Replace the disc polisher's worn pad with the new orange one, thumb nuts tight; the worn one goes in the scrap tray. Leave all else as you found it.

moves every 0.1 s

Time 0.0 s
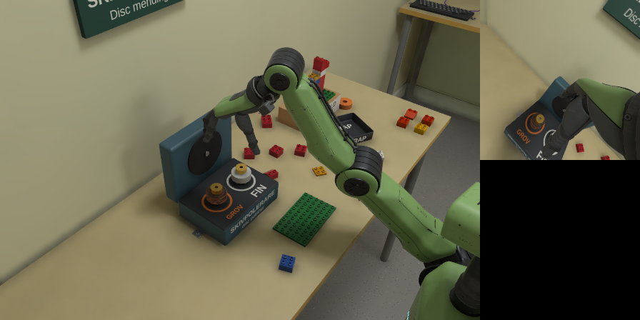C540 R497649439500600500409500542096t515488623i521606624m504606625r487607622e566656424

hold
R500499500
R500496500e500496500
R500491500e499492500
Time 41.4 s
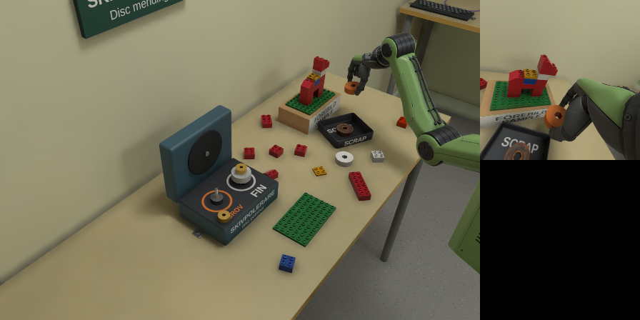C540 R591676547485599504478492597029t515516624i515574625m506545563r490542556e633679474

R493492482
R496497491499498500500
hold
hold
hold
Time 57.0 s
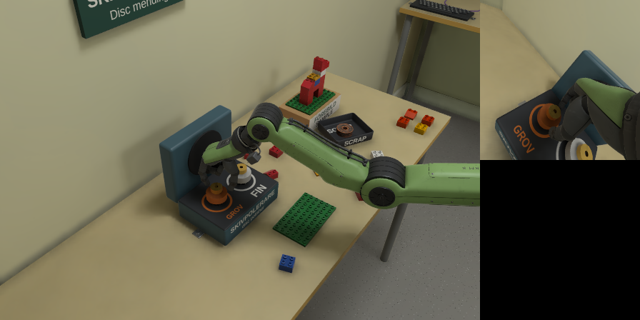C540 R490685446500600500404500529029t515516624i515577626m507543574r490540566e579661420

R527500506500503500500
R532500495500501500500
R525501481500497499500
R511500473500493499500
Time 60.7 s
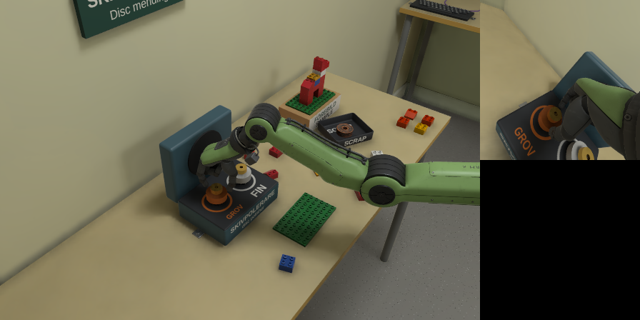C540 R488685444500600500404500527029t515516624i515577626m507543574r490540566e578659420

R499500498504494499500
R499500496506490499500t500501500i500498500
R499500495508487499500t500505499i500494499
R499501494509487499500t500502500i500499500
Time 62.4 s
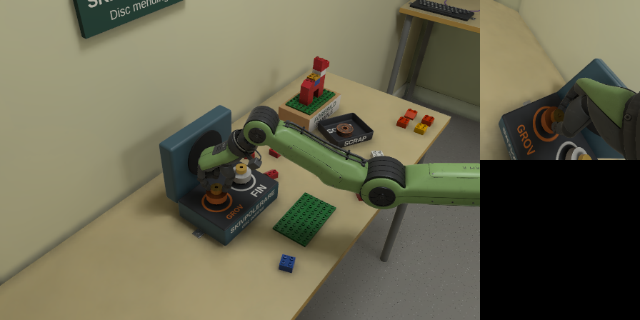C540 R487685442501600504402500520013t514527624i515565625m507543569r490540561e578659419

R501500502490515503500t503517495m500500497r500501497
R501500502490515503500
R501500502490515504500m500500497r500501498
R501500502490515504500
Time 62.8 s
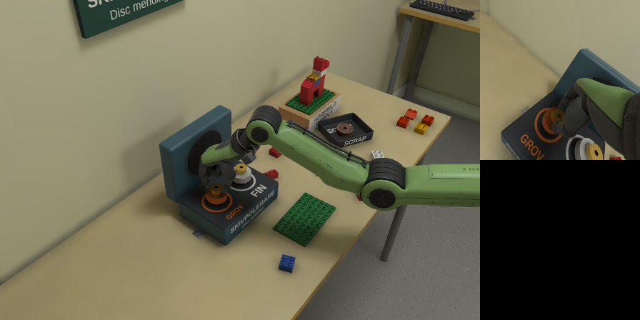C540 R487685442495599490409500541012t514527624i516565625m507544565r490542558e579662419

R502500502491514505500t505517495m500501498r500501498
R502500502491514505500
R502500502491514506500
R502500501491514507500
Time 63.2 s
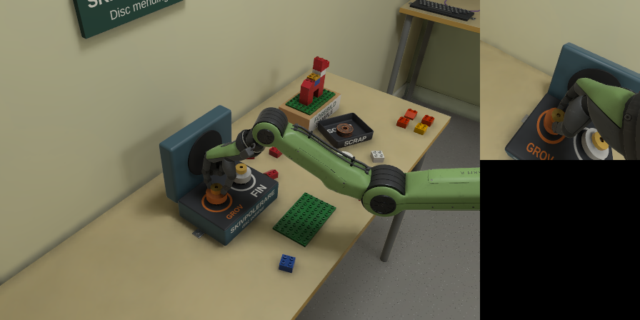C540 R488685442484596479419500559013t514527624i516565625m507544564r490542556e581667420

R502500501491513507500
R502500501492511506500
R502500501494508505500
R501500501496505504500t505513497i501486496m500500499
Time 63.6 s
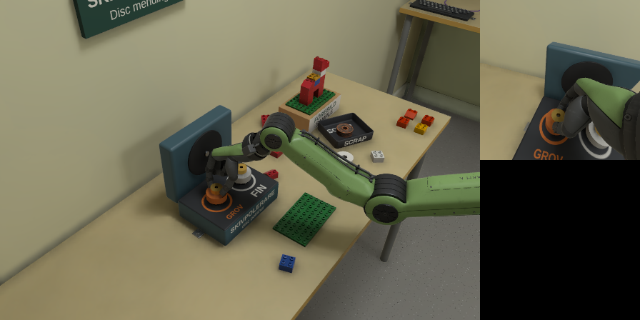C540 R488685442472592472429500571013t513528624i516566625m507544564r490542556e583673419

R501500501498503502500t502504499i500495499m500500499
Rt501499500i500501500m500500501
Rt501498500i500502500m500500501
Rt501497500i500503500
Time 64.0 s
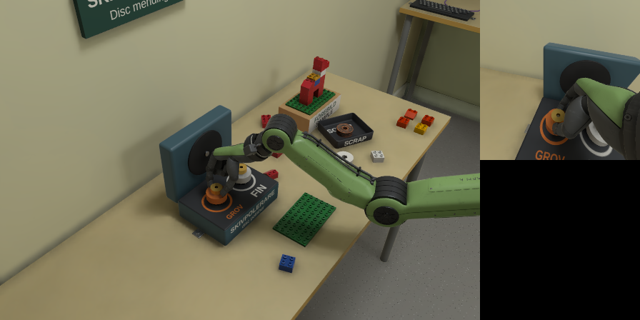C540 R488685443469591471431500573016t512525624i516568626m507544564r490542556e584674419

Rt500496500i500504500
Rt501495501i499505500m500499504r500499504
Rt502497501m500500506r500499505
Rm499500506r500500506
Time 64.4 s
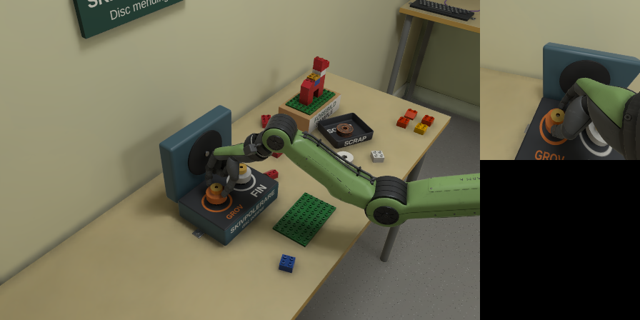C540 R488685443469591471431500573023t514520624i515573626m507544568r490541560e584674419

Rm499500506r500499506
Rt501499500
Rr500499503
Rm500500502
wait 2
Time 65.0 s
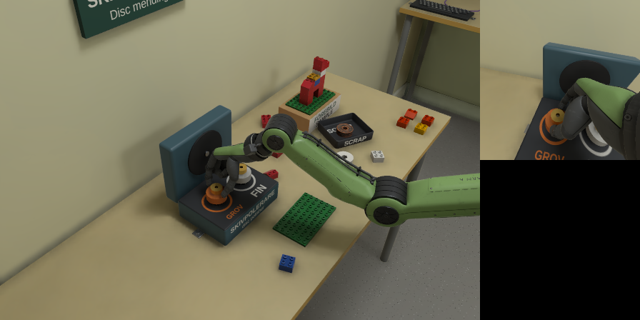C540 R488685443469591471431500573024t515520624i515574626m506543574r490540566e584674419

R499500499502497498500t500501500i500499500
R499499499504494496500
R498499499506491494500
R498499499508489493500t500501500
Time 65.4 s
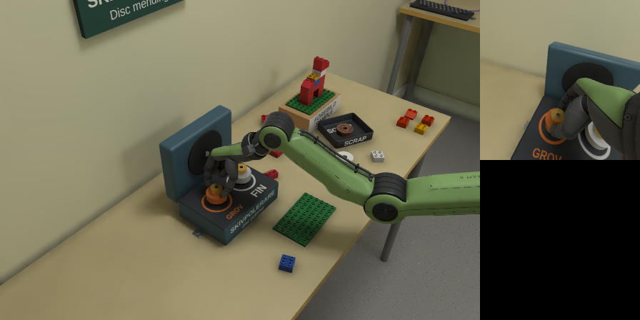C540 R488685443476593474426500567023t515520624i515573626m506543574r490540566e582671420

R498499499509487493500
R498499499509486494500
R498499499509486494500
R499499499509486495500
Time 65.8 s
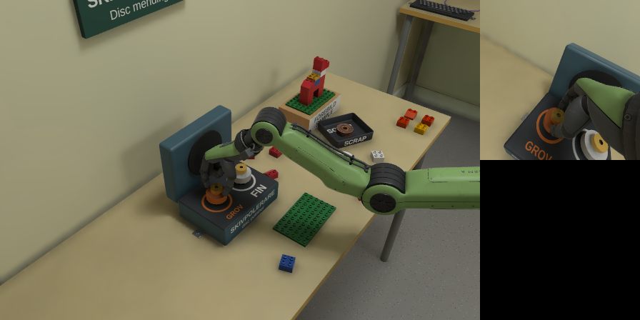C540 R488685442490598483414500551022t515521624i515573626m506543574r490540566e580664420

R499499498509486496500
R499500498509486496500
R499499498510486496500
R499500498510485497500
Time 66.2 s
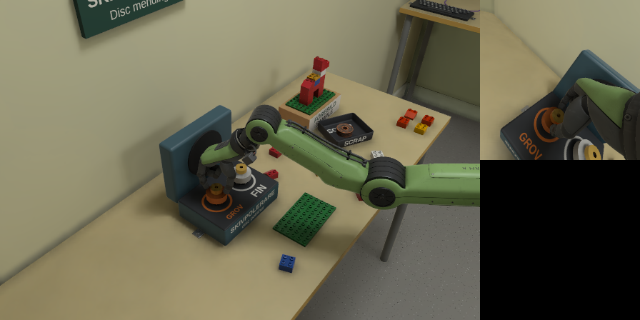C540 R488685442499600496405500532022t515521624i515573626m506543574r490540566e578660419

R499500497510485498500
R500500498509486498500
R500500498509487498500
R500500498508488499500t500504500i500495500
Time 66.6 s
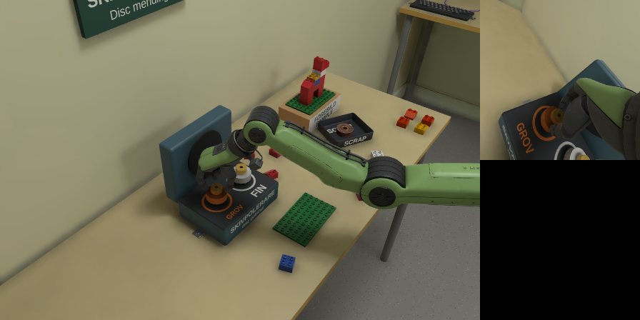C540 R487685442501599510401500512022t515521624i515573626m506543574r490540566e578659418

R500500499506491500500t500505500i500494500
R500500499504495500500t500505500i500494500
Rt500505500i500494500
Rt500499500i500494500
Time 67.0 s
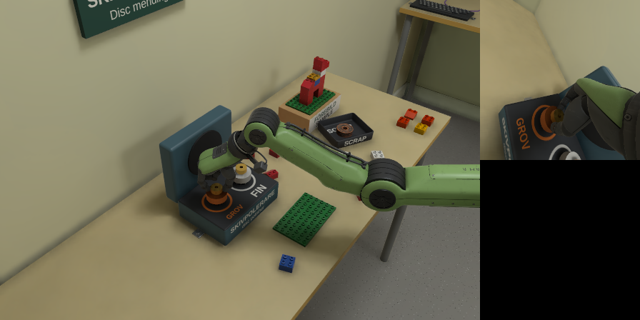C540 R487685442501599516400500503015t515525625i516568626m506543574r490540566e578660418

R500500500500500500500t500503499i500496499
Rt501511497i501489496m500500498r500500499
R500500501498503500500t501518495i502484494m500500497r500500497
R500500501496506500500t502520494i503482494m500500497
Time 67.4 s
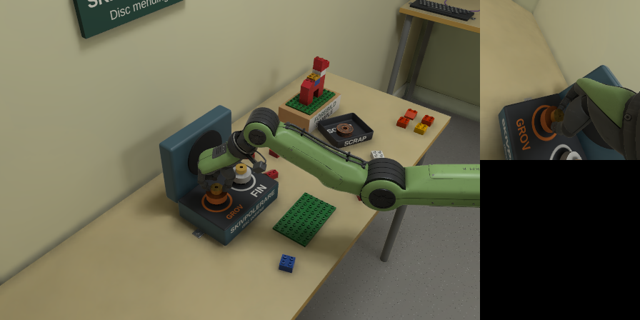C540 R487685442501599514400500505013t515526624i515565625m506544572r490540564e578660418

R500499501493510501500m500500497r500500497
R501499502491513501500t502519495m500500497r500500497
R501499502490514502500m500500497
R501499502490515502500t504518495m500500497r500500497
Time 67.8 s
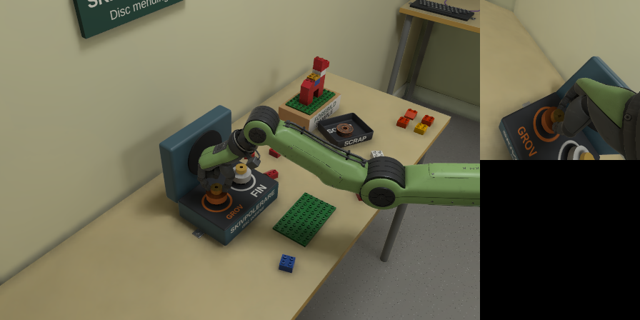C540 R487685442500600502403500524012t512527624i517565625m506544568r490540560e578660419

R501499502490515503500
R501499503490515503500t507518495m500500497r500501497
R502499503491514504500
R502500503491514504500t509519495m500500497
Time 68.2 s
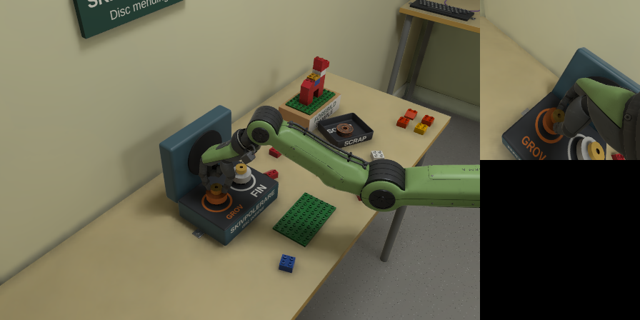C540 R487685442494599488410500543012t510527624i517565625m506544565r490541557e579662419

R502500503491515505500m500501498r500501499
R502500503490515505500
R502500502491514506500t511518495m500501499r499501499
R503500502491514507500
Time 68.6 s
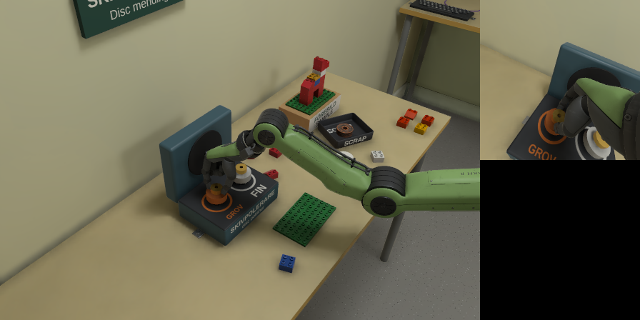C540 R487685442482596477421500561013t509528624i517565625m506545563r490543556e581667420

R503500503492513507500t513519495
R502500503493511506500
R502500502495508505500
R501500501496506504500t507514496i501487496
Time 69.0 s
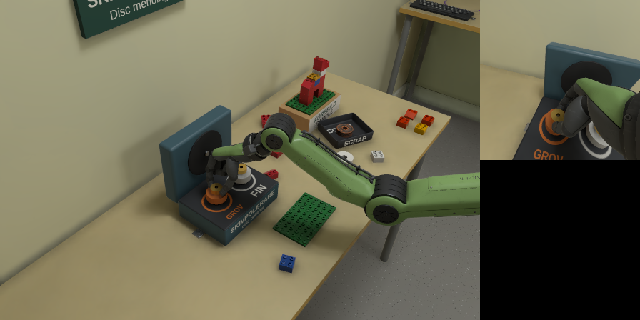C540 R488685443471591472430500571013t513527624i517566625m506545563r489543556e583673419

Rt503505499i500495499
Rt500499500i500501500
Rt500498500i500502500
Rt500497500i500503500
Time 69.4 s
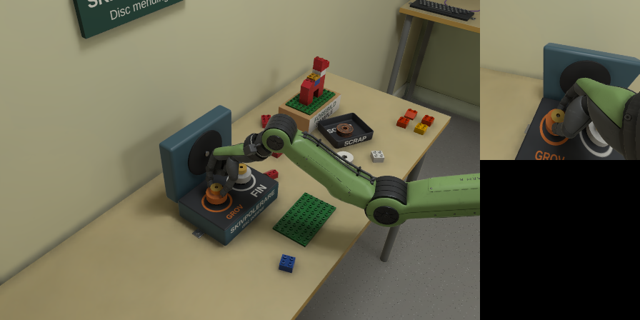C540 R488685443469591471431500573016t513525624i517567626m506545563r489543556e584674419

Rt501496500i501504500
Rt501495500i499505500m500499505r500498504
Ri499504500m500500506r501497506
Rt501498500m500500506r501498508
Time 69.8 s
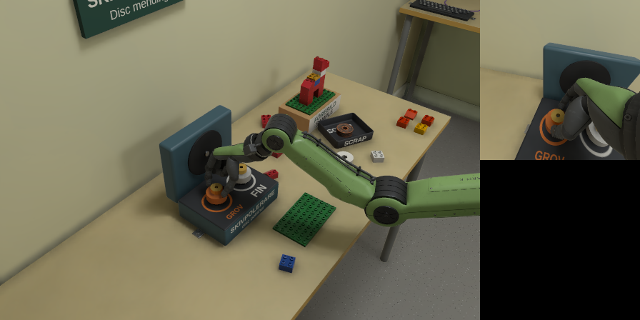C540 R488685443469591471431500573024t514520624i516573626m506545568r490540561e584674419

Ri499501500m500500506
Rm500499505r500500504
hold
hold
R500495500t501492501i500508500m500500501
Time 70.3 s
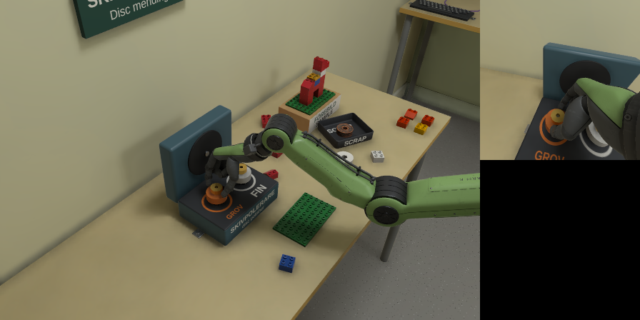C540 R488685443469591471431500573024t514520624i515574626m506544573r490540566e584674419

R500489500t501484501i500517500
R501480499501499500500t500477500i500523500
R503474498502498501500t500476498i500524498
R508472497505495502500
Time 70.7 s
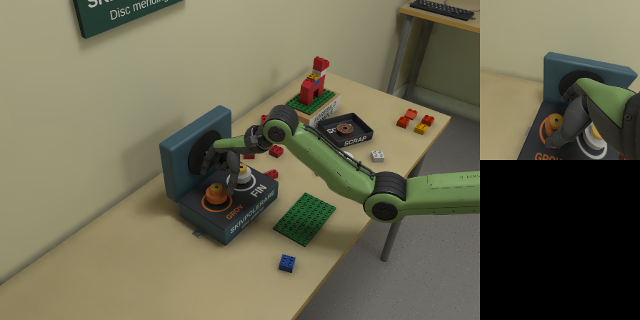C540 R488678443469591472430499572060t515496625i515599626m506544574r490540566e582671420

R513476496509492502500
R516480494512490503500
R518483493513490505500
R519485492513490506500
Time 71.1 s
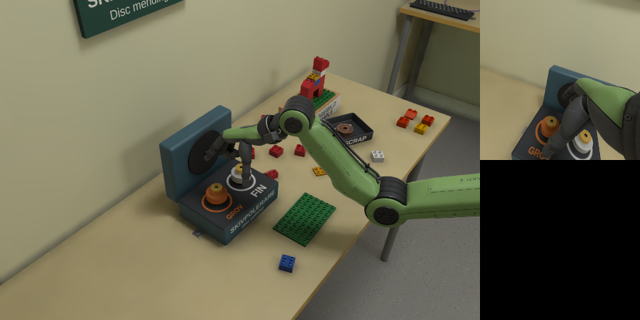C540 R495669441467593482422484561072t515488623i515606624m506544574r490540566e584675419

R520486492513491506500
R520487493512492506500
R518488493511493506500
R513491495508495504500
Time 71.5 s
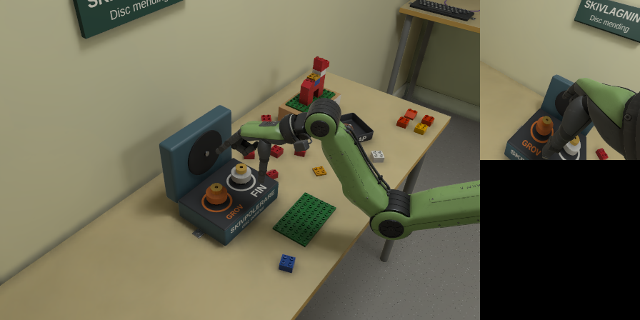C540 R503663439460592495418467547072t515488623i515606624m506544574r490540566e588683416

R508494496505497503500
hold
R501499499
R500499500500500500500
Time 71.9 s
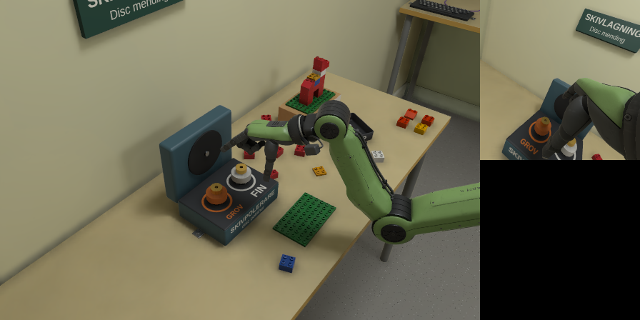C540 R505662438458591498418463543072t515488623i515606624m506544574r490540566e589685415

hold
hold
hold
hold
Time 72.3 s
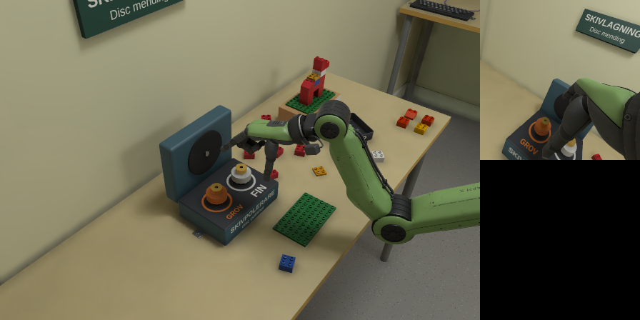C540 R505661438458591499418463543072t515488623i515606624m506544574r490540566e589684415

hold
hold
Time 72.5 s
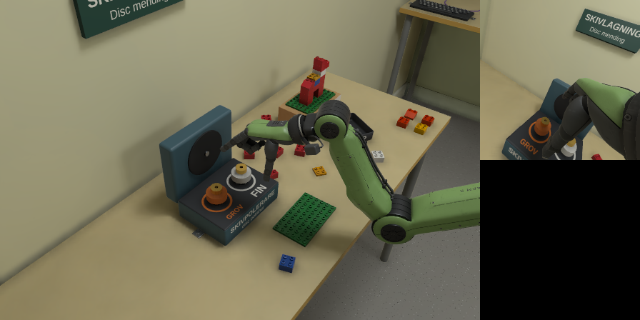C540 R505661438458591499418463543072t515488623i515606624m506544574r490540566e589684415

hold
hold
hold
hold
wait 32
done
